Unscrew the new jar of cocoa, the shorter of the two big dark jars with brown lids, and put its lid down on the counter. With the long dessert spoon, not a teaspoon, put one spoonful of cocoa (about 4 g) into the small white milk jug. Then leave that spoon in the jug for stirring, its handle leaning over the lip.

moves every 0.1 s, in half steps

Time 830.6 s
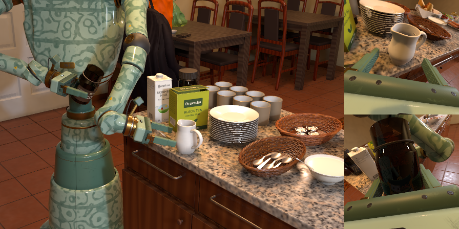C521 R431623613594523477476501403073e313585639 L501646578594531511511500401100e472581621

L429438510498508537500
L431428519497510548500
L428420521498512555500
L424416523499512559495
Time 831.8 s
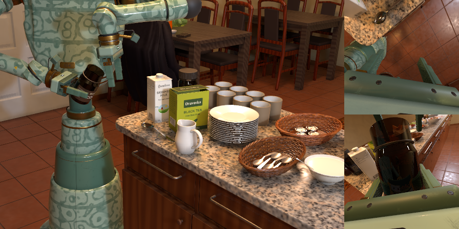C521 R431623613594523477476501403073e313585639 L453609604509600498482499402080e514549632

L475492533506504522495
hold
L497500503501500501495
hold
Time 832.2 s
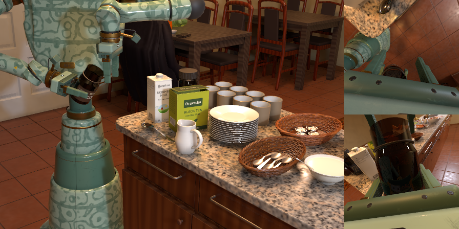C521 R431623613594524477476501403073e313585639 L450608608500600500480500402070e517549635

L499498501500500500495
hold
L501498501500500500495
hold
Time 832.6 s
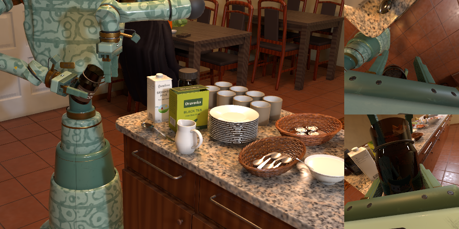C521 R431623613594523477476501403073e313585639 L450608608500600500480500402060e517549635

L500500500500500500495
L499500501
L499500501500500500495
hold
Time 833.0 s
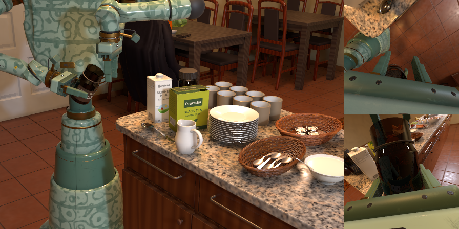C521 R431623613594523477476501403073e313585639 L450608608500600500480500402050e517549635

L500498500500500500495
hold
L501500501500500500495
L500500503
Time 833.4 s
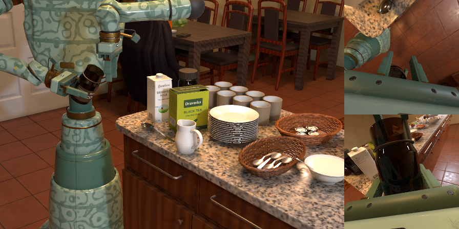C521 R431623613594523477476501403073e313585639 L450608608500600500480500402040e517549635

L500500503500500500495
hold
L500498500500500500495
hold
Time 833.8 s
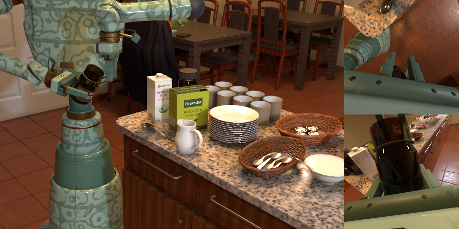C521 R431623613594523477476501403073e313585639 L450608608500600500480500402030e517549635

L500498500500500500495
hold
L499500501500500500495
hold
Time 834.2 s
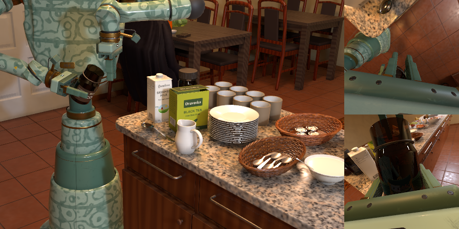C521 R431623613594523477476501403073e313585639 L450608608500600500480500402020e517549635

L499500501500500500494
L497498503
L493496504
L483492505
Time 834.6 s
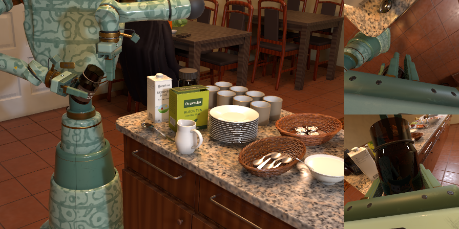C521 R431623613594523477476501403073e313585639 L449608608500600500480500402014e516549634

L474488507
L471486510
L471486510
L471486510
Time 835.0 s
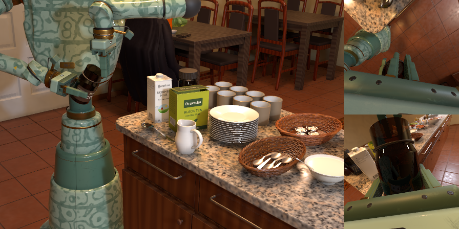C521 R431622613595523476476500403073e312586640 L444606609501600500480500402014e513548631

L467486511
L464486511
R510498499500500503500 L464490511
L470494511
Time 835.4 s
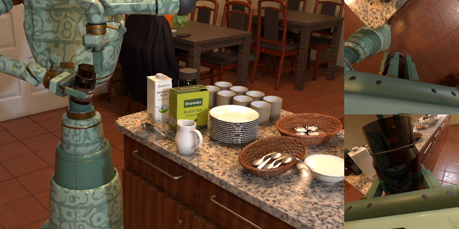C521 R430623613594523476475501403073e311587641 L438602611501600500480500402014e508545627

R508494500 L480496507
L488498505
hold
hold
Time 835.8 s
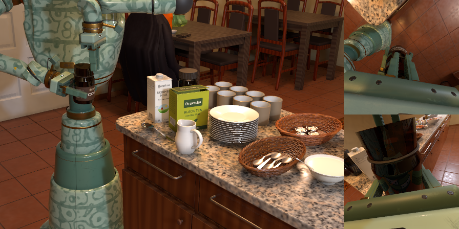C521 R431623613594523476475500403072e312586640 L436601612501600500480500402014e506544626

hold
hold
hold
hold
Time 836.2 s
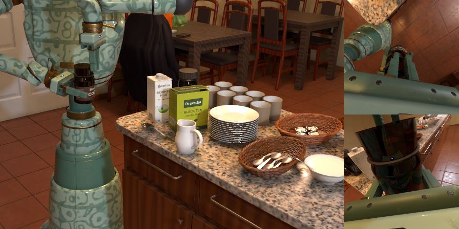C521 R431623613594523476475500403072e312586639 L436602612500600500480500402014e506544626

hold
L496502501
L493502501
hold
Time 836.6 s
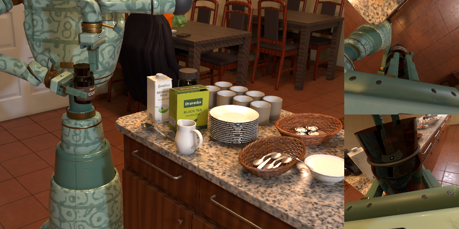C521 R431623613594523476475501403072e312586640 L435602612500600500480500402014e506544625

L499502501
L519502497
L543504491500502500526
L567516485501508501500
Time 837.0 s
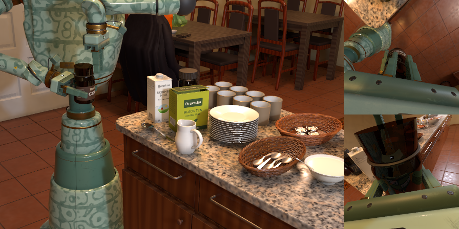C521 R431623613594523476476500403072e313585639 L441603610500600500479500402036e509545628

L580534482501514501500
L586552479504520502500
L586564482505526503500
L586570482505530503500
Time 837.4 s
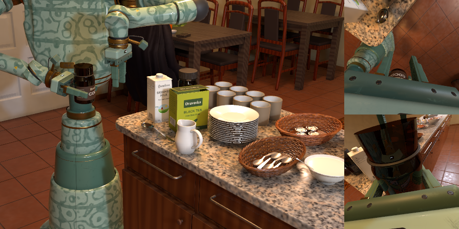C521 R431623613594523476476500403072e313585639 L459614606498600504463503407040e520552639

L586570482503530503500
L587570484503530503500
L589568488504530504500
L590566495504532504500
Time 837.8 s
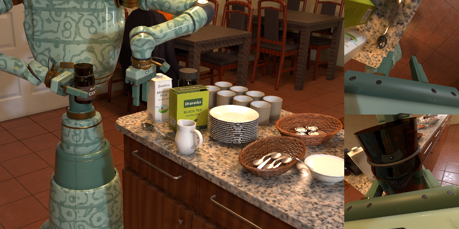C521 R431623613594523476476500403072e313585639 L478629603497600509444505418040e527557649

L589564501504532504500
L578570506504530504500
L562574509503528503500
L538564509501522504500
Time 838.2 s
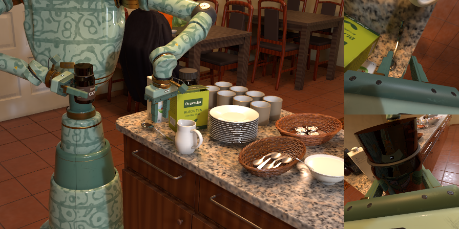C521 R431623613594523476475500403072e313585639 L493644604496599513427506432040e529561654

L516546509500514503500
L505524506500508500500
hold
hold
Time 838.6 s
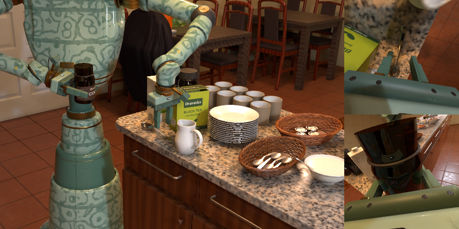C521 R431623613594523476476500403072e313585639 L494649605496599514424506436040e528563654

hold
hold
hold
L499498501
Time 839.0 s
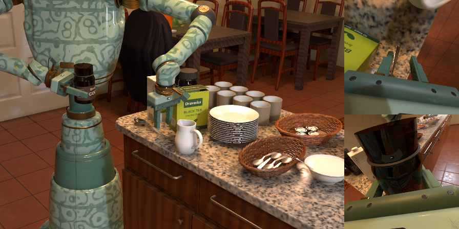C521 R431623613594523476476500403072e313585639 L494649605496599513424506435040e528563654

hold
L499498501
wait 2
L497504508500500500487
L495510518501500499500
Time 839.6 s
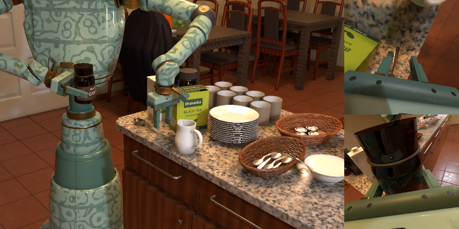C521 R431623613594523476476500403072e313585639 L494649606496599514424506436027e529563655

L490518531503500495500
L486524539503500492500
L486526539503502492500
L488528532503502495500
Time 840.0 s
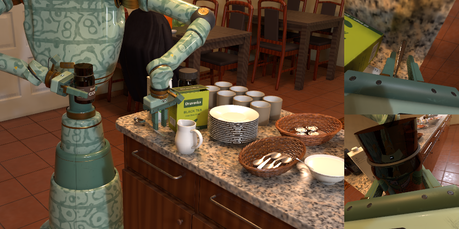C521 R431623613594523476476500403072e313585639 L491655613501599516424511436027e528565655

L493530519
L498528507
L500522503
L499514501
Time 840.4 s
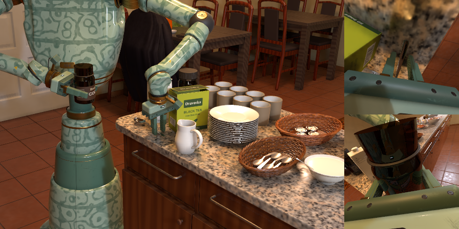C521 R431623613594523476476500403072e313585639 L490660615502599517424512436027e527568655

hold
L501506501500500500474
hold
hold
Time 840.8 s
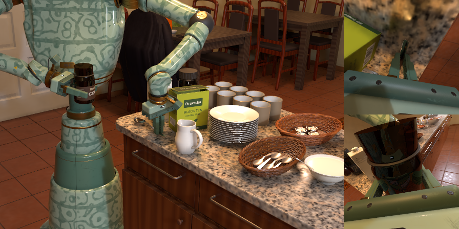C521 R431623613594523476476500403072e313585639 L490660615502599516424511437009e527568655

hold
L501502501501500499500
R500498494496500501500 L500490500
R501494486491500505500 L499472499
R503490470478498512500 L491444492
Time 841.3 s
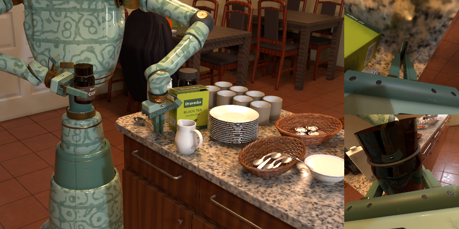C521 R431622612594524475476497403072e313583638 L490658615502599516424512437009e528567655

R505488458468496518500 L484424488500498500500
R506486447462496521500 L478420487500490500500
R505484442459496520500 L475430490503476500500
R503484441458496522500 L473444497504458499500
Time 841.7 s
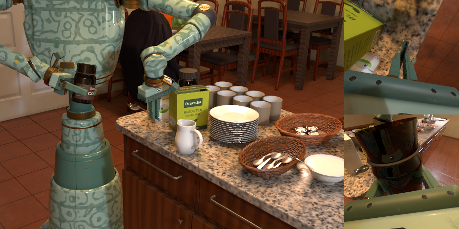C521 R433620601591529471481469407072e319571629 L486642612501599516429512430009e529562655

R503482441459496523500 L473454503503442497500
R505482439459496523500 L471460507503434497500
R505482439459496523500 L473462508503430500500
R505486439459496523500 L473464508501430499500
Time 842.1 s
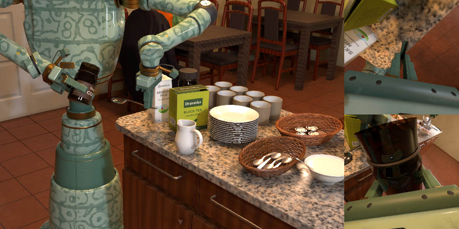C521 R434616588587535465492440421072e327558624 L480634613494598517468514406009e530558655

R505488439458496525500 L473464508503430497500
R504494438458496525500 L471466507503430497500
R504496438459496523500 L470466505503430497500
R505500437459498523500 L467470502503430497500
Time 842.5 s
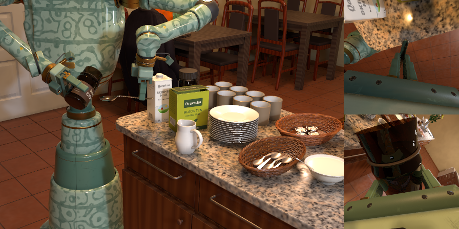C521 R435615575582537456507418443072e336551622 L474626614489599513519515403009e531556656

R505502437459498523500e544498498 L465472499502430496500e499486493
R505502437459498523500e535514501 L463474498502432496500
R505502439459498523500e530524503 L462474496500432497500
R505502439459498523500e531530505 L463476498500432497500
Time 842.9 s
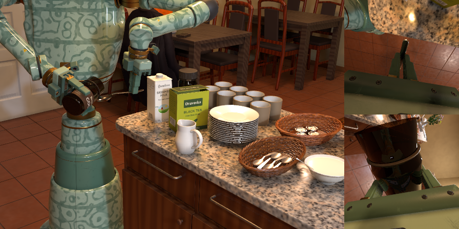C521 R436616562577536447523407470072e344553622 L467621614486599507564514424009e530554654

R505500442462498521500e528532507 L466478498502434496500
R502500458469498517500e521530505 L475482499500448497500
R500500470480500510500 L480488499500466497500
R499500487491500505500 L490492501500482500500
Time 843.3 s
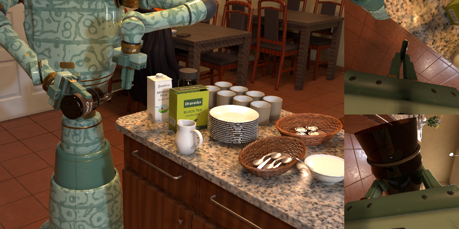C521 R437616552573533440535407492072e349558623 L461617613487599502588512454009e528553651

R499500499497500503500
R499498501
hold
hold
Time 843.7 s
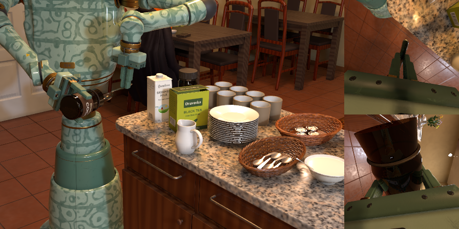C521 R437616551573533440536407493072e350558623 L461617613487599502589513456009e528553651

hold
hold
hold
hold
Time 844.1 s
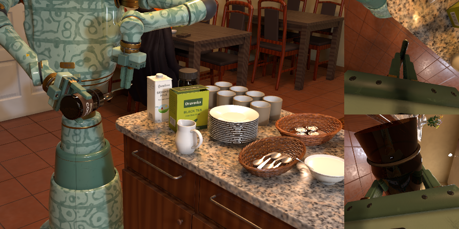C521 R437616551573533440536407493072e350559623 L461617613487599502589513456009e528553651

hold
hold
hold
hold
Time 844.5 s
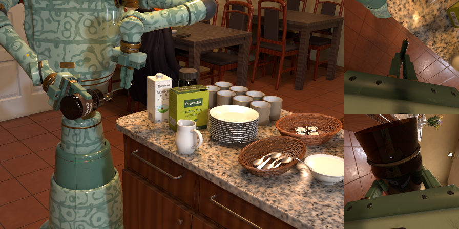C521 R437616551573533440536407493072e350559623 L461617613487599502589513456009e529553651

hold
hold
hold
hold
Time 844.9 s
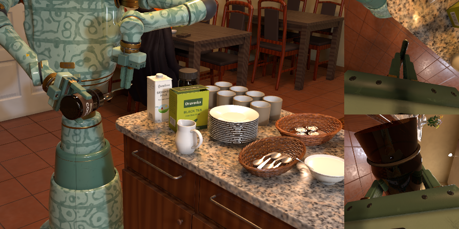C521 R437616551573533440536407493072e350559623 L461617613487599502589513456009e529553651

L496496496501500504500
L491494487504498507500
L482490471509498508500
L477488456511500506500
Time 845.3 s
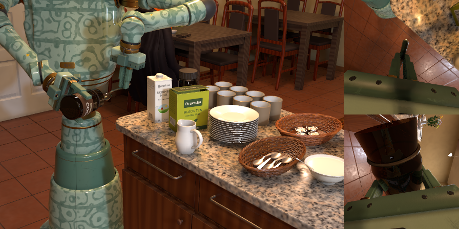C521 R437616551573533440536407493072e350559623 L459616610483598505589518458009e527553648

L472490445511500501500
L468494440512500495500
L468496443510500494500
L473498449
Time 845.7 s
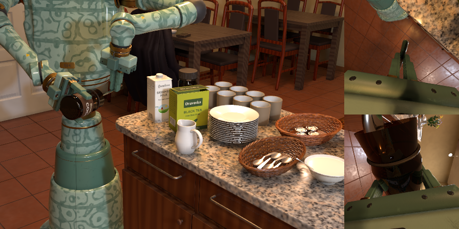C521 R437616551573533440536407493072e350558623 L453615598484598515589520459009e517554635

L477498453501500499500
L480498459
L480498459
L480498459496500501500
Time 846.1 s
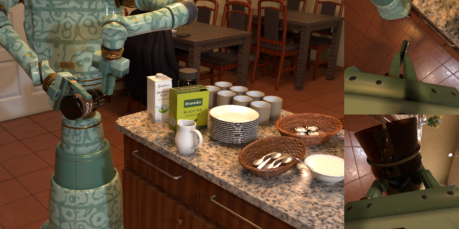C521 R437616551573533440536407493072e350559623 L448615588485598516589520459009e509554629

L479498462
L482500468494498503500
L487504477487500506500
L492512488481500509500
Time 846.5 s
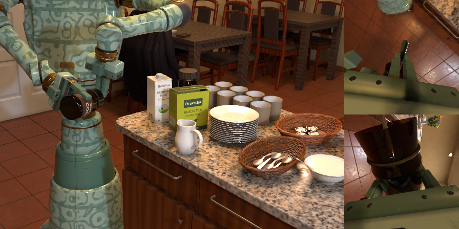C521 R437616551573533440536407493072e350559623 L445615581483598511589520459009e505555626

L499514499477500513500
L501514501474500513500
L501506504474500513500
L501498507477500513500
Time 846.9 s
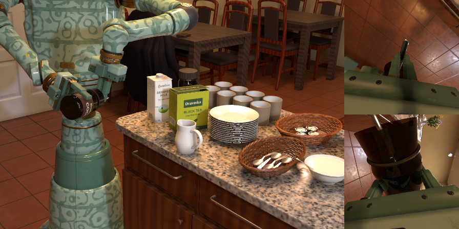C521 R437616551573533440536407493072e350559623 L445618581475596494587520455009e512559632

L508496517482500510500
L514498531488500505500
L522500545
L528502558503500500500
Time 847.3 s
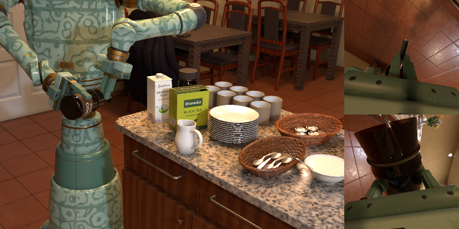C521 R437616551573533440536407493072e350559623 L447618586470594485586520453009e520559640

L530504564507500499500
L530504564506500497500
L530504564506500497500
L532504566506500497500
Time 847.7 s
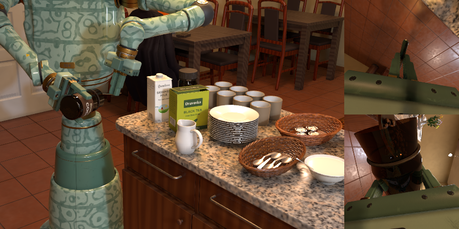C521 R437616551573533440536407493072e350559623 L454619599471595488586520454009e527557649

L532500566507500496500
L531496561512500495500
L521494548512500495500
L515494532507500496500
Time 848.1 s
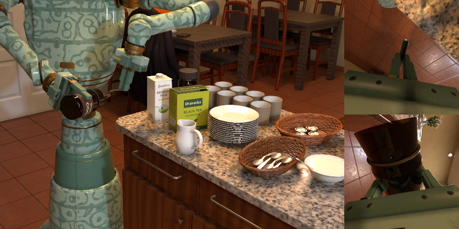C521 R437616551573533440536407493072e350559623 L460618612474596494587521455009e532555657

L508496517
L503496506503500500500
hold
hold
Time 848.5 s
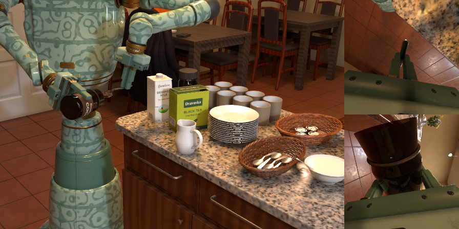C521 R437616551573533440536407493072e350559623 L461618614475597496587521456009e532554658

hold
hold
hold
hold
